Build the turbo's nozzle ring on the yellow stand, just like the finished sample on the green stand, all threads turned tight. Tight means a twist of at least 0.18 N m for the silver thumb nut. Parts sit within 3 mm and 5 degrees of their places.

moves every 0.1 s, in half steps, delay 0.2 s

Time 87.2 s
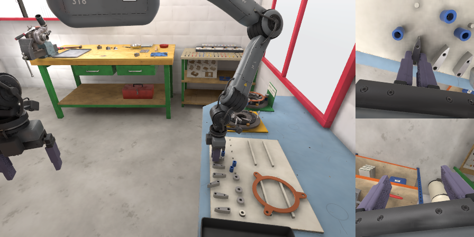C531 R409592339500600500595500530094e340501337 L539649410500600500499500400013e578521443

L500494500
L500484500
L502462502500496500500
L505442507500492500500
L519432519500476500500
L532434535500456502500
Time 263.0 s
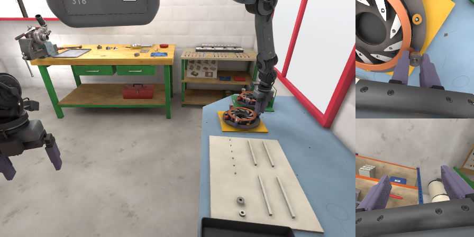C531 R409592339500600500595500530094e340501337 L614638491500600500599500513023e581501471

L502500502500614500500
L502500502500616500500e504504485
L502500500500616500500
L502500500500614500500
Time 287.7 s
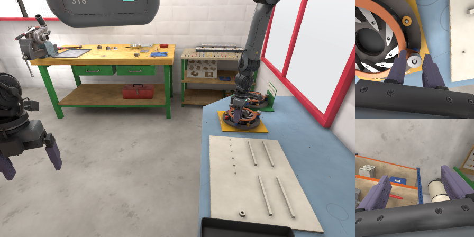C531 R409592339500600500595500530094e340501337 L578637473500600500456500410032e585492467

L498500500500392500500
L500500500500390500500
L500500500500390500500
L500500500502392500500
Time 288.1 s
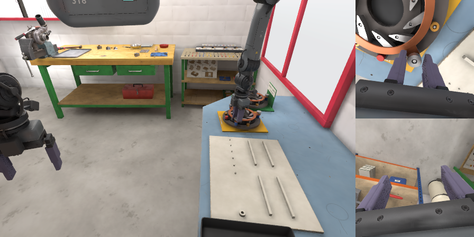C531 R409592339500600500595500530094e340501337 L578637473500600500537500407032e584492468

L500500500500392500500
L500500500500392500500
L500500502500392500500
L500500500500392500500
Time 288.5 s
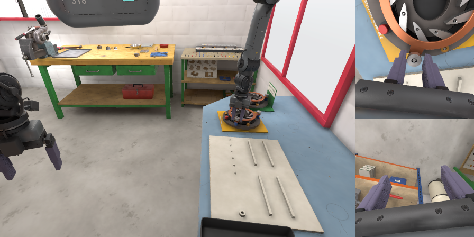C531 R409592339500600500595500530094e340501337 L578637473500600500594500465032e584492468

L500500500500392500500
L500500500500392500500
L500500500500392500500
L500500500500394500500
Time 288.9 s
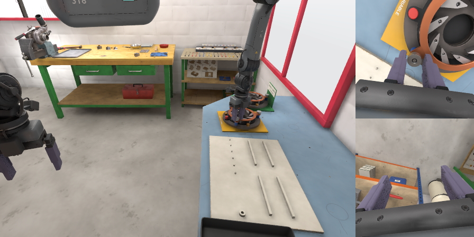C531 R409592339500600500595500530094e340501337 L578637473500600500589500545032e584492468

L500500500500408500500
L500500500500428500468
L500500500500460500500
hold
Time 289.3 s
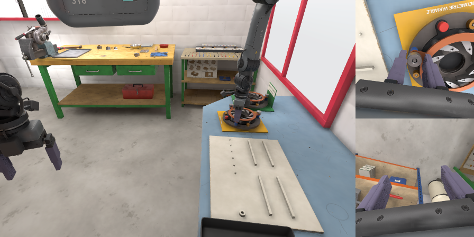C531 R409592339500600500595500530094e340501337 L578637473500600500532500595032e584492469

L500500500500498500500
hold
hold
hold
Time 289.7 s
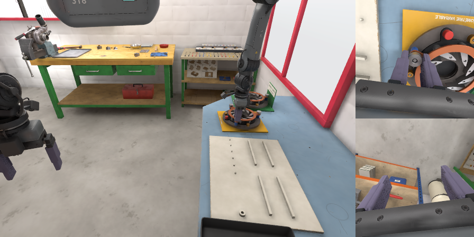C531 R409592339500600500595500530094e340501337 L578637473500600500514500599025e584492469

hold
L500500500500532500500
L500500500500566500500
L500500500500590500500
L500500500500608500500
L500500500500614500500
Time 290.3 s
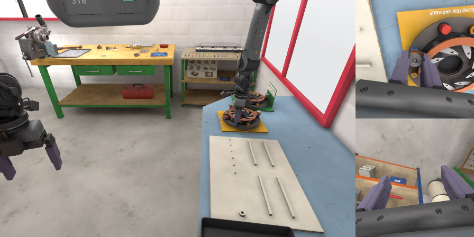C531 R409592339500600500595500530094e340501337 L578637473500600500546500589025e584492469

L500500500500616500500
L500500500500618500500
L500500500500618500500
L502500502500616500500
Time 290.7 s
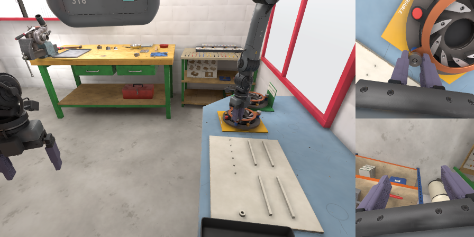C531 R409592339500600500595500530094e340501337 L578637473500600500595500533025e584492468

L502500502500616500500
L502500502500618500500
L502500502500618500500
L502500500500616500500
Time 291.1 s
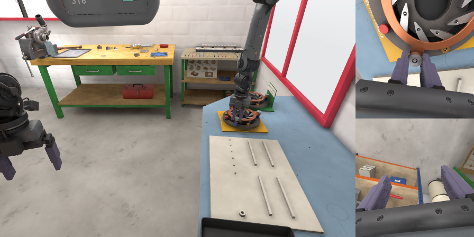C531 R409592339500600500595500530094e340501337 L578637473500600500585500447025e584492468

L502500500500616500500
L502500500500616498500
L502500500500618498500
L504500499500618500500
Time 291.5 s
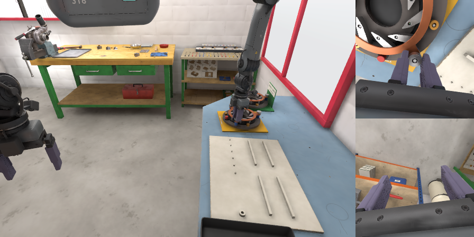C531 R409592339500600500595500530094e340501337 L578637473500600500512500401025e584492468

L504500499500616500500
L502500500500616500500
L502500498500618498500
L502500498500618500500
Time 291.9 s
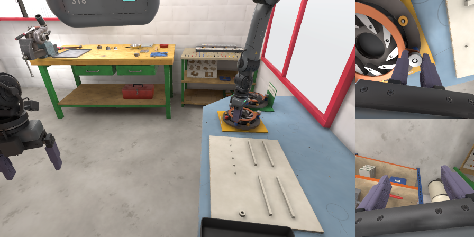C531 R409592339500600500595500530094e340501337 L578637473500600500430500428025e584492468

L502500498500616500500
L502500498498616500500
L502500498498614500500
L502500498500598500500
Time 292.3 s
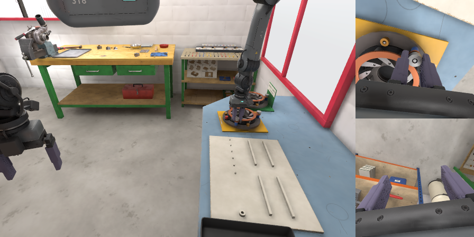C531 R409592339500600500595500530094e340501337 L578637473500600501400500510025e584492468

L500500498500576500510
L500500498500544500507
hold
L500500498500502500500
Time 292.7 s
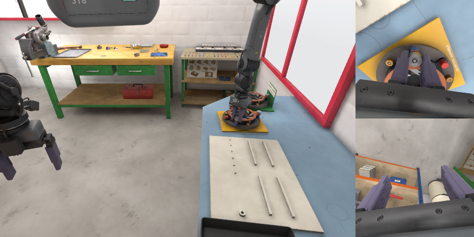C531 R409592339500600500595500530094e340501337 L578637473500600500433500574025e584492467

hold
hold
L500500502
hold
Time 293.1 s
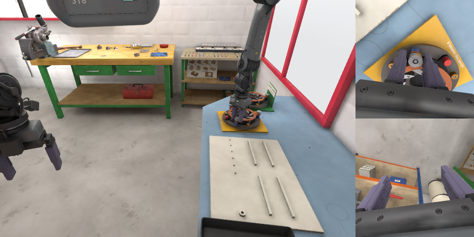C531 R409592339500600500595500530094e340501337 L578637473500600500438500578032e584492467

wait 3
L500500500500472500500
L500500500500440500500
L500500500500416500500
L500500500500400500500
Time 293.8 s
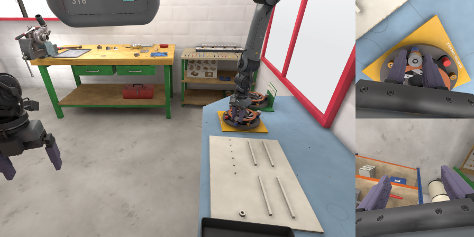C531 R409592339500600500595500530094e340501337 L578637473500600500431500573032e584492467

L500500500500392500500
L500500500500392500500
L498500500500392500500
L500500500500392500500
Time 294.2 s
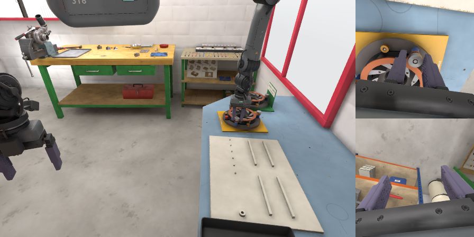C531 R409592339500600500595500530094e340501337 L578637473500600500400500509032e584492468

L500500500500392500500
L500500500500392500500
L500500500500390500500
L500500500500392500500
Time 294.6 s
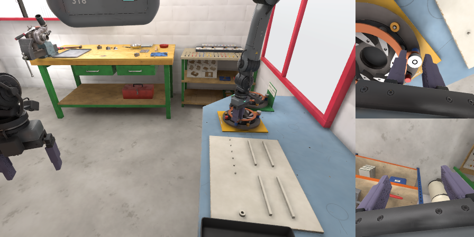C531 R409592339500600500595500530094e340501337 L578637473500600500426500433032e584492468

L500500500500392500500
L500500500500392500500
L500500498500392500500
L500500500502392500500
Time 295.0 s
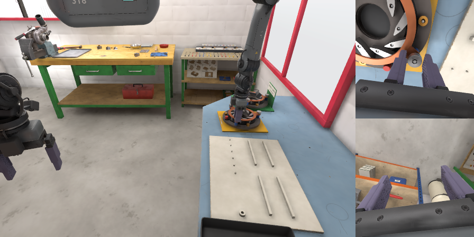C531 R409592339500600500595500530094e340501337 L578637473500600500500500400032e584492468

L500500502502390500500
L500500500500390500500
L500500500500392500500
L500500500500392500500
